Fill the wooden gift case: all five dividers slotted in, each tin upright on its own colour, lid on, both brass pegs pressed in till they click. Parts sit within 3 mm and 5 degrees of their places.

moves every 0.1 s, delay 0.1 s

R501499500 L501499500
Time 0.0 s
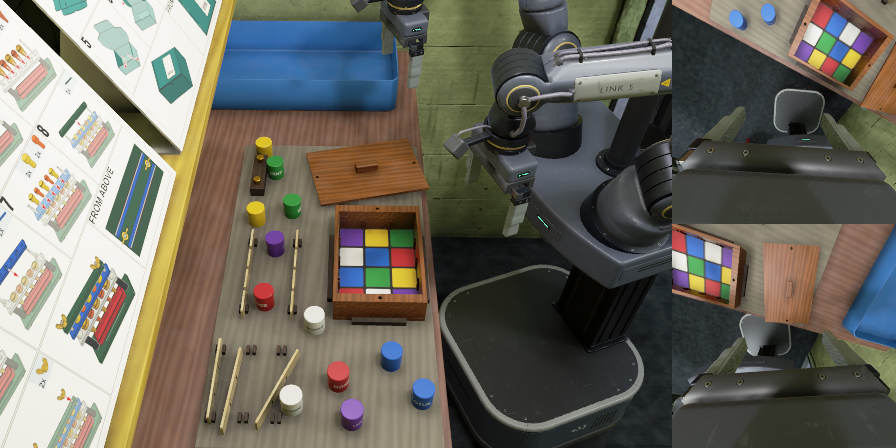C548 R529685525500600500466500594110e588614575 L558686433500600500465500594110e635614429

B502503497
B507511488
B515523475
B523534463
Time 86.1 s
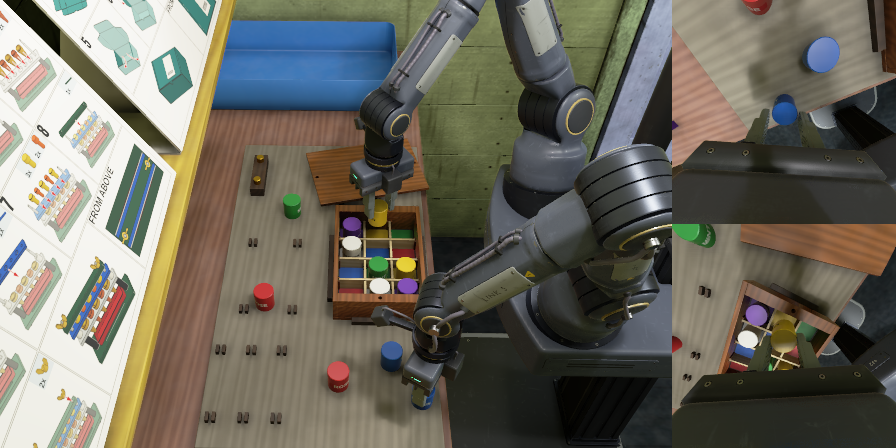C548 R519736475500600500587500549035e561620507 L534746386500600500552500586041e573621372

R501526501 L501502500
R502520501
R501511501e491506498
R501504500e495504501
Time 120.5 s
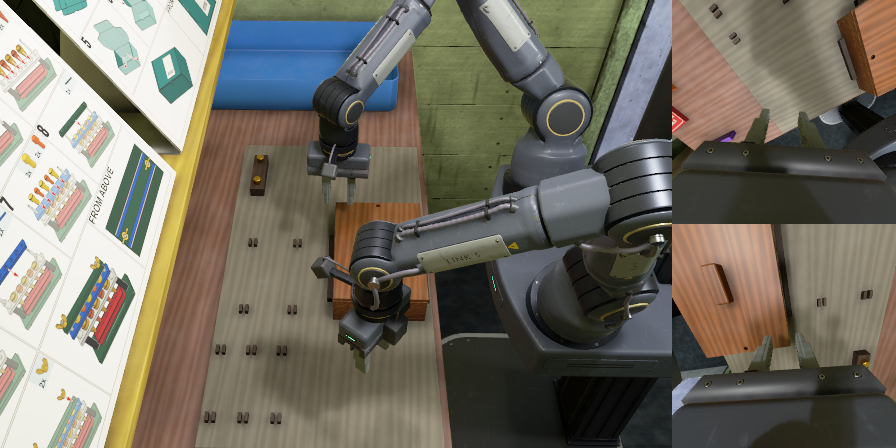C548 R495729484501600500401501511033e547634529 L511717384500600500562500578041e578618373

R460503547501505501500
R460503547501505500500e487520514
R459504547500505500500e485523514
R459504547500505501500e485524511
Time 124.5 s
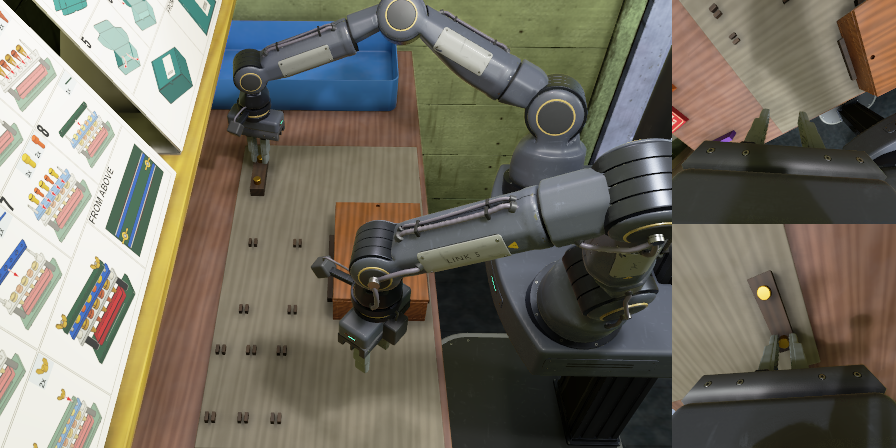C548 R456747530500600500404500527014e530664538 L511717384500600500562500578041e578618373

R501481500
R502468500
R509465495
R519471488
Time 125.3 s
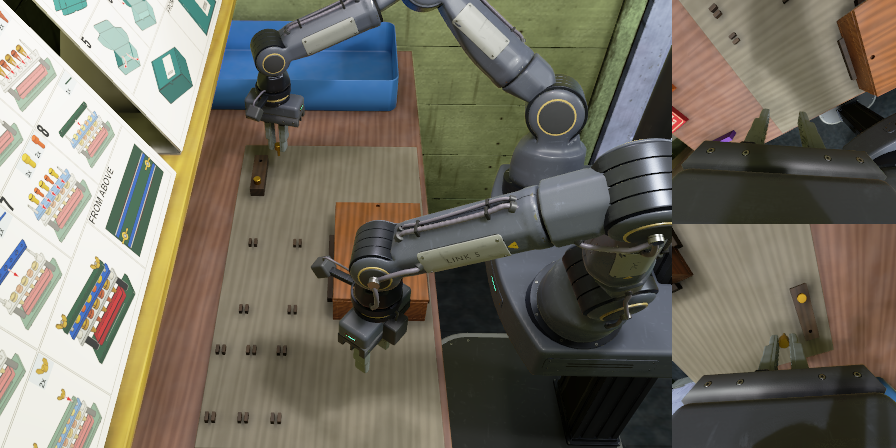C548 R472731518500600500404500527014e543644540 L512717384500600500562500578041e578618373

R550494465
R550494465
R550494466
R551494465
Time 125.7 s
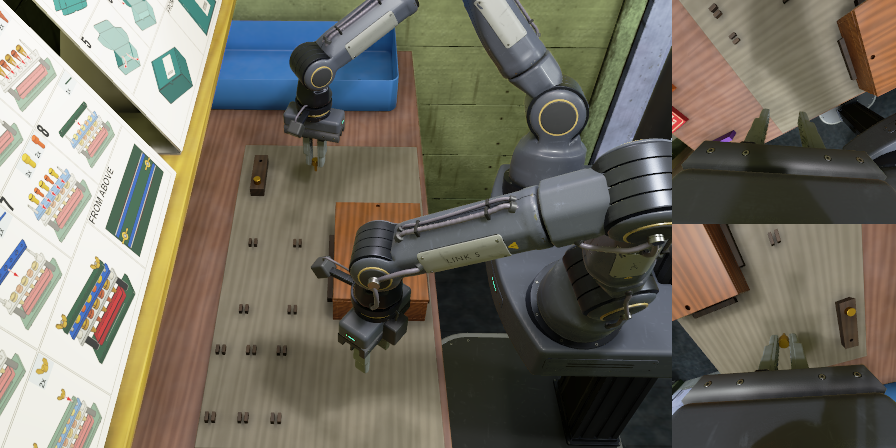C548 R495729502500600500404500527014e553633537 L512717384500600500562500578041e578618373

R550494466
R550494465
R545495469
R538497475
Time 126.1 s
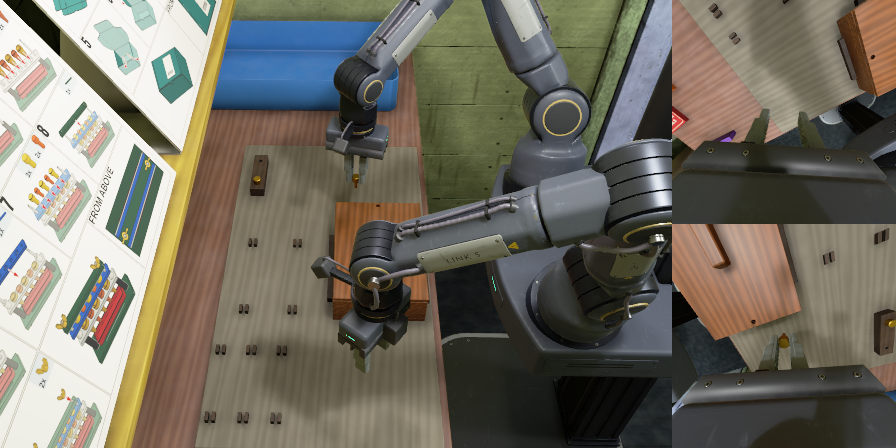C548 R512727489500600500404500527014e561625533 L512717384500600500562500578041e578618373

R525500483
R513504491
R505504497
hold
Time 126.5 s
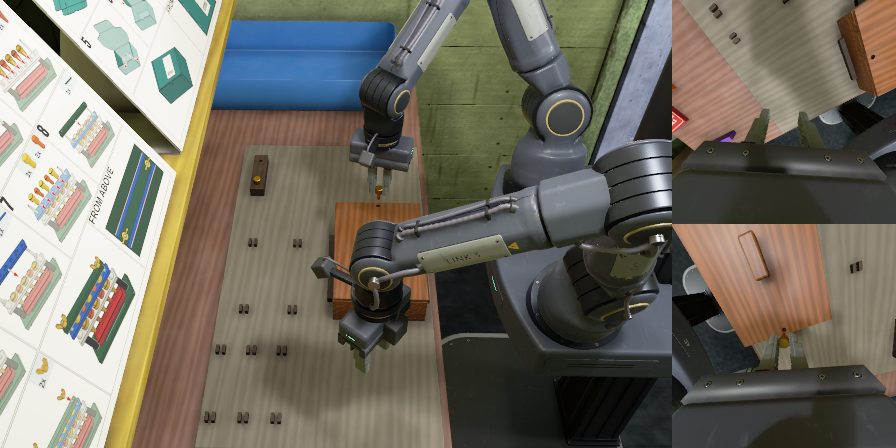C548 R519728484500600500404500527014e562624531 L511717384500600500562500578041e578618373

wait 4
R500500501
R500501501
R500504500
R501508500
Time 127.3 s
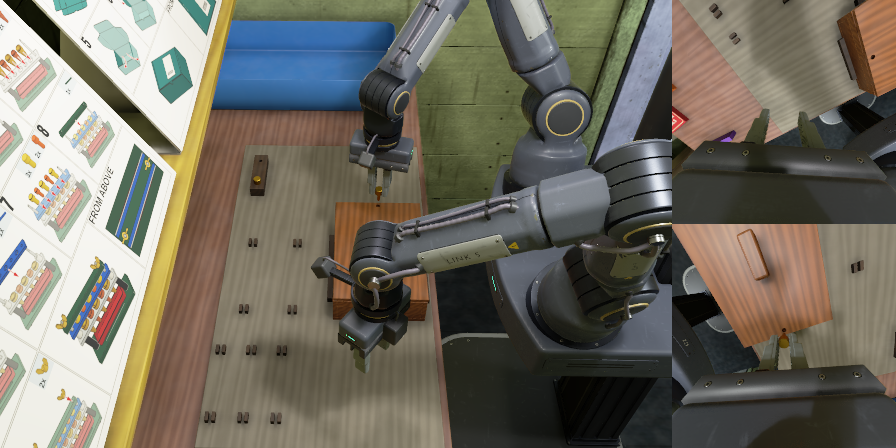C548 R519729484500600500404500527014e561624531 L512717384500600500562500578041e578618373

R501512500
R501513501
R500512501
R501510501
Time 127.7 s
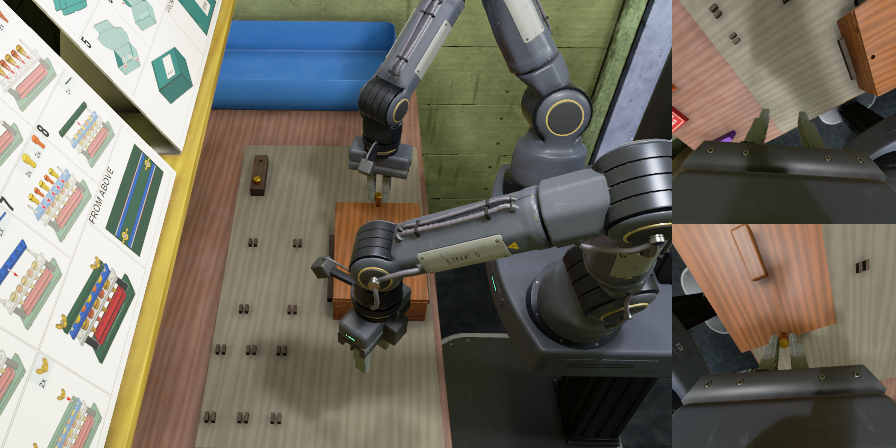C548 R519734484500600500404500527014e558626531 L512717384500600500562500578041e578618373

R501510501
R501512502
R501513502
R501514502
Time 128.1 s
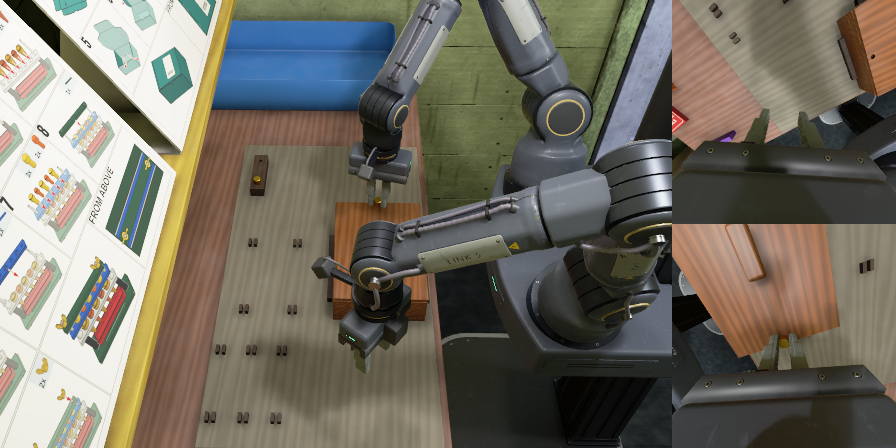C548 R519736484500600500404500527014e557627530 L512717384500600500562500578041e578618373

R501516502
R501517502
R501517502
hold
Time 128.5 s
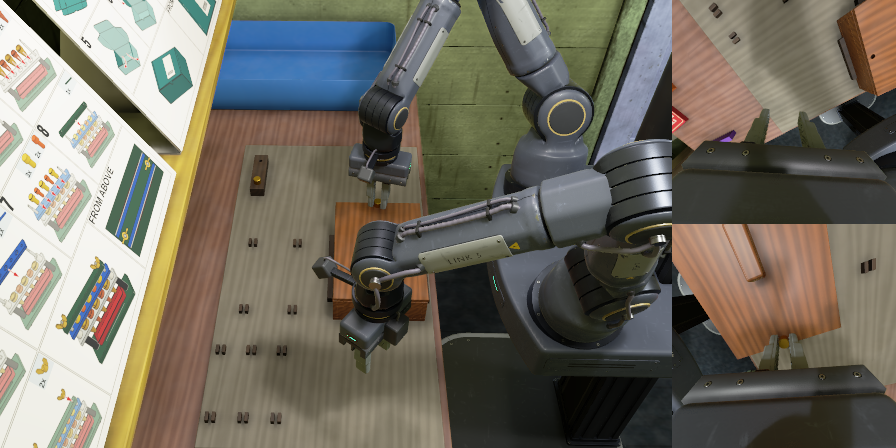C548 R519737484500600500404500527014e556627530 L512717384500600500562500578041e578618373

hold
hold
R501506502500500500512
R501501502
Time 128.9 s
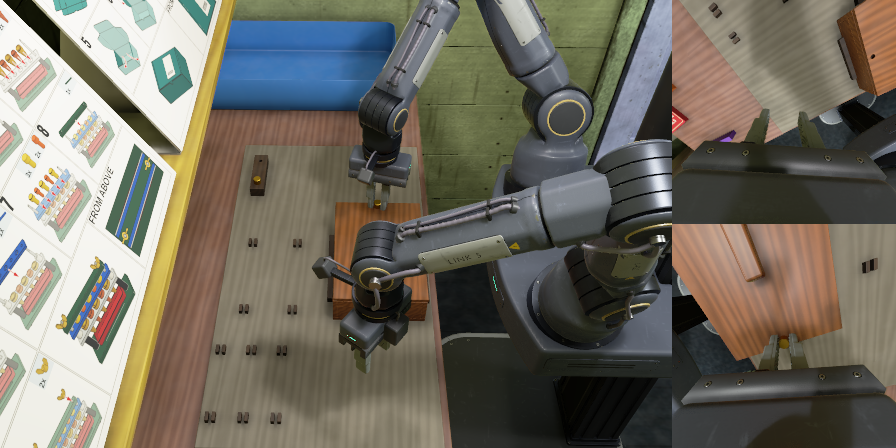C548 R519737484500600500404500527014e556627530 L512717384500600500562500578041e578619373

R501500502
R501499502
R502494501
R502488500
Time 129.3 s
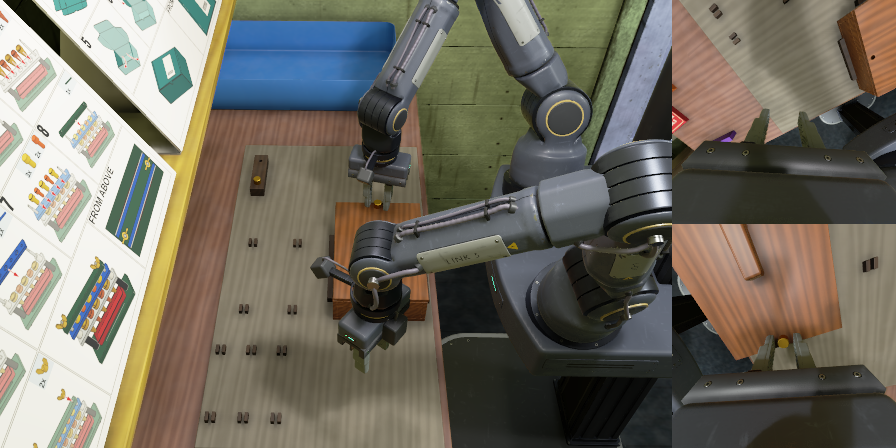C548 R519736484500600500404500527026e557627530 L511717384500600500562500578041e578619373

R501486500
R500487500
R501492500
R501497500
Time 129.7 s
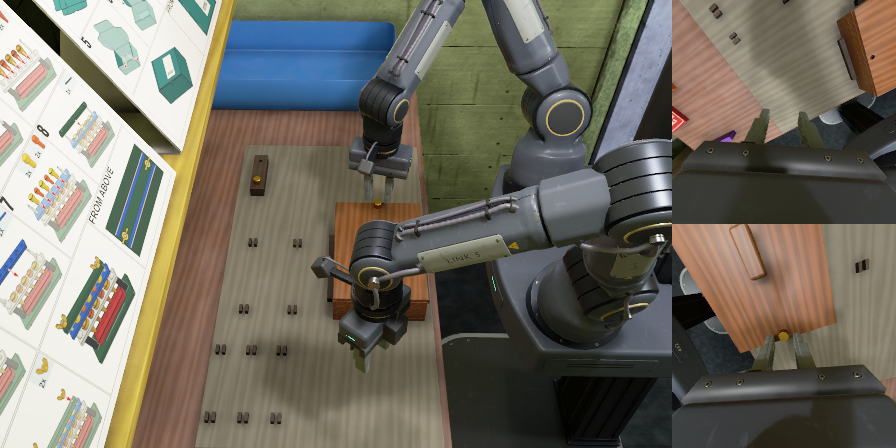C548 R519732484500600500404500527026e560625531 L512717384500600500562500578041e578618373

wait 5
R501500501
hold
hold
hold
R501500500500500500474
hold
hold
hold
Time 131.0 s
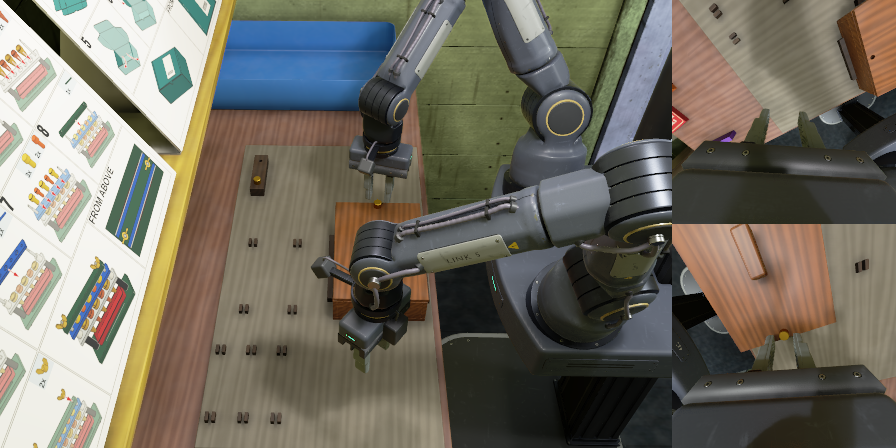C548 R519732484500600500404500527023e559625531 L512717384500600500562500578041e578618373

hold
hold
hold
hold
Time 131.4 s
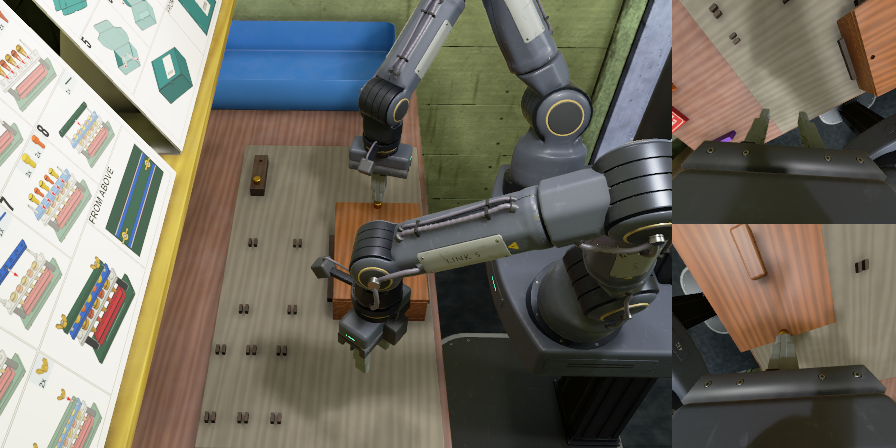C548 R519732484500600500404500527000e559625531 L512717384500600500562500578041e578618373

R500500501
R500502501
R501506500e495504502
R502508500
R501510500
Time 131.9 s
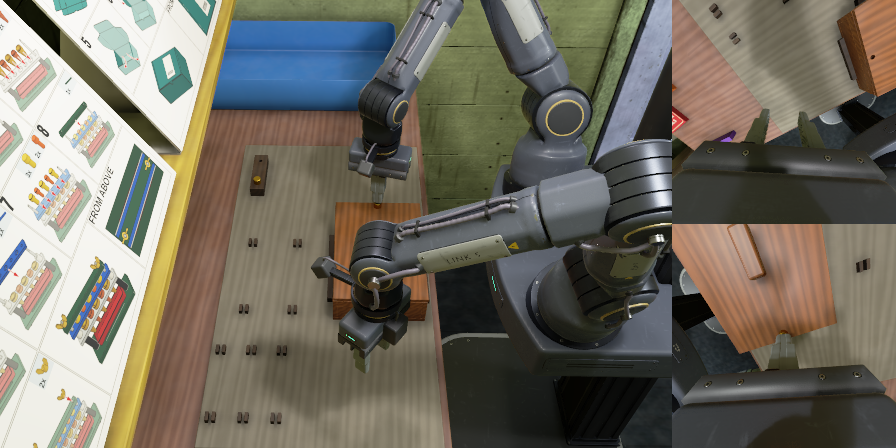C548 R519734484500600500404500527000e558626531 L512717384500600500562500578041e578619373

R500510500
R501512500
R501514500
R501515500
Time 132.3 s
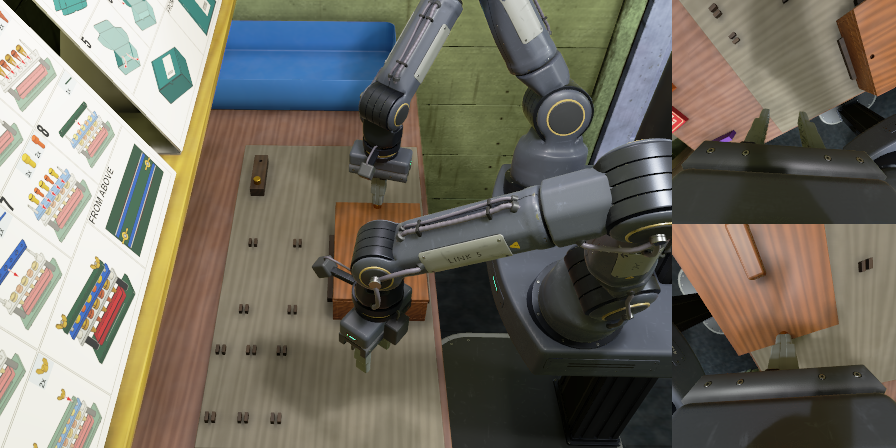C548 R519735485500600500404500527000e557626531 L512717384500600500562500578041e578618373

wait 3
R501510500
R501504500
R501499500
R501494500
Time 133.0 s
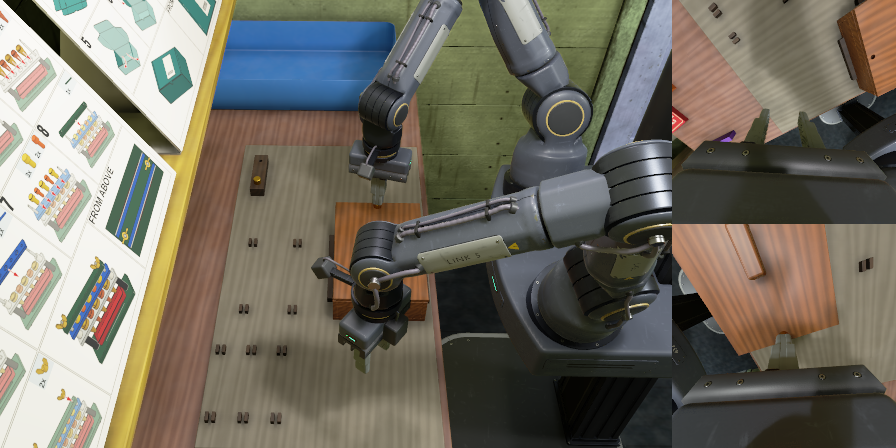C548 R519735485500600500404500527000e558627531 L511717384500600500562500578041e578619373

R501493500
hold
hold
hold
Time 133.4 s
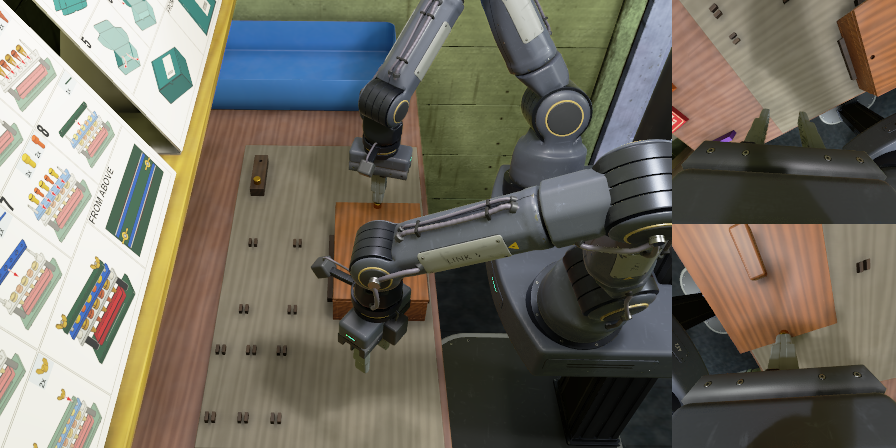C548 R519733484500600500404500527000e559626531 L511717384500600500562500578041e578619373

R496500502500500500526
R490501505
R476501511
R462502517
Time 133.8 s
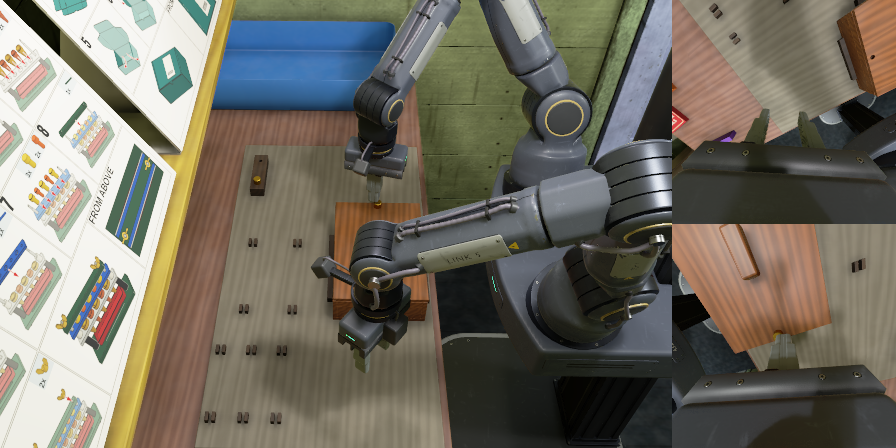C548 R514733487500600500404500527013e557627532 L512717384500600500562500578041e578619373

R452503521
R448503523
R447502523
R447502523
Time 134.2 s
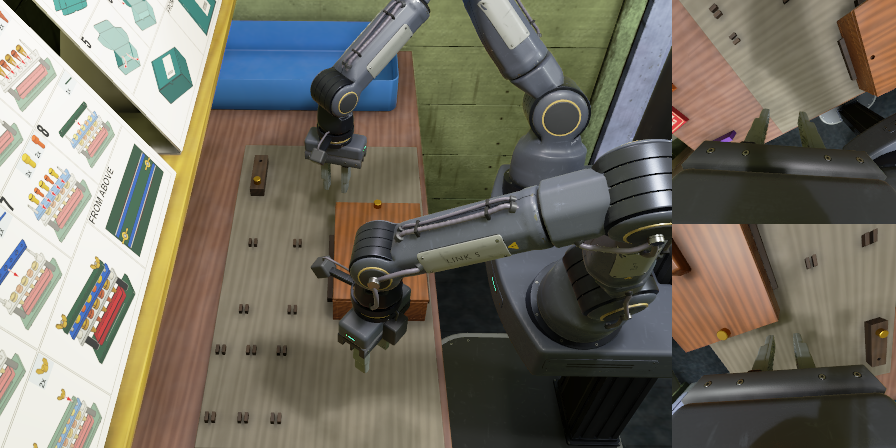C548 R492735496501600500404501527026e548636534 L511717384500600500562500578041e578618373

R447503523
R446503524
R446503524
R447503522
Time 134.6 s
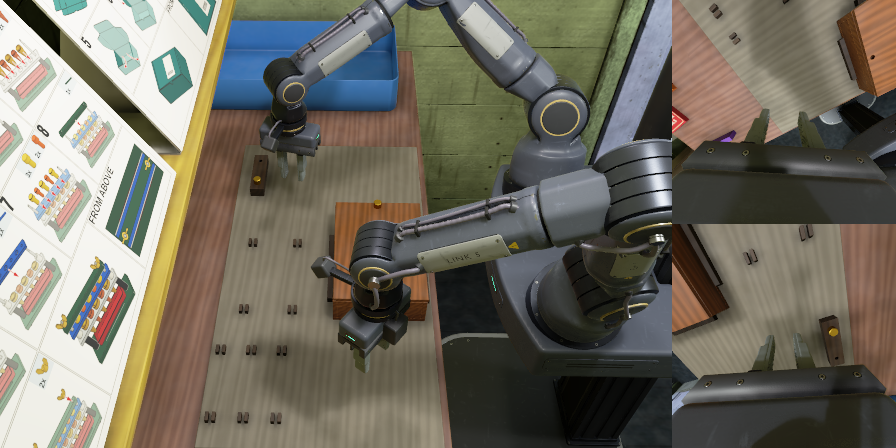C548 R467736507501600500404501527026e537647533 L511717384500600500562500578041e578618373

R455506519
R466509514
R481512508
R493512503
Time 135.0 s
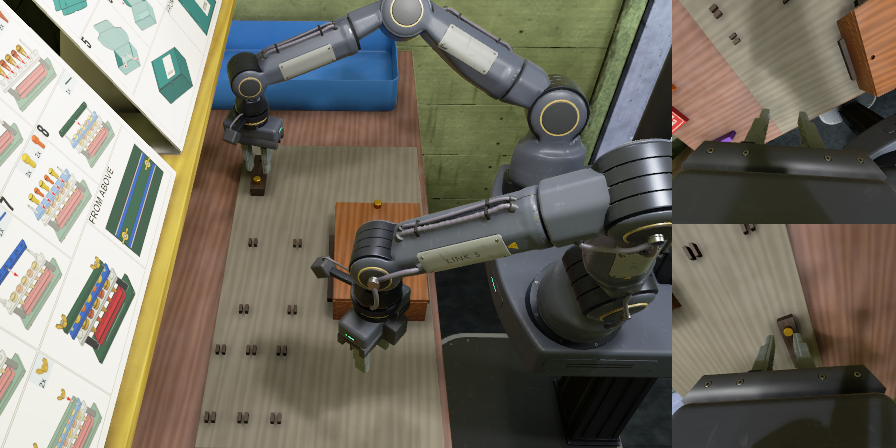C548 R455741513501600500404501527026e529660530 L511717384500600500562500578041e579618373

R499508501
hold
hold
hold
hold
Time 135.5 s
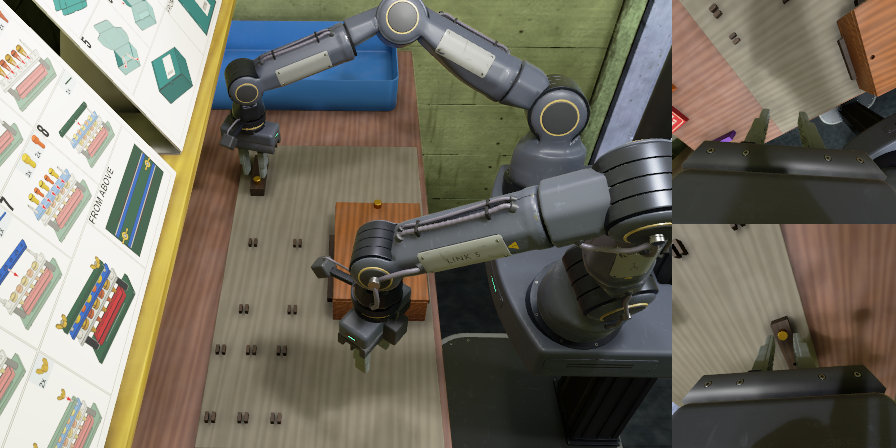C548 R455742513500600500404500527026e528661530 L512717384500600500562500578041e579618373

hold
hold
R501498499
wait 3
R502500500
R502502500500501501500
